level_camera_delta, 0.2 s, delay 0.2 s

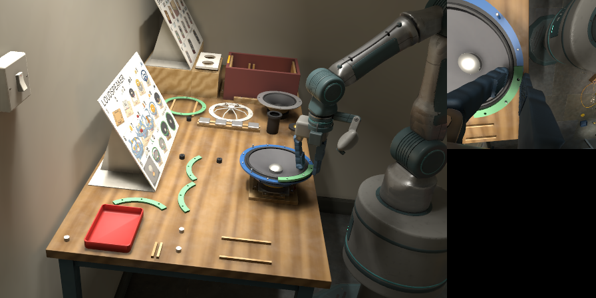R 303 659 1109, 6 100 5, 92 -4 -38, 26. Base. Camera 762, 4 49 87, 100 -8 0

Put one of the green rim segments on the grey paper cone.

R501498499500500500494 B500500500
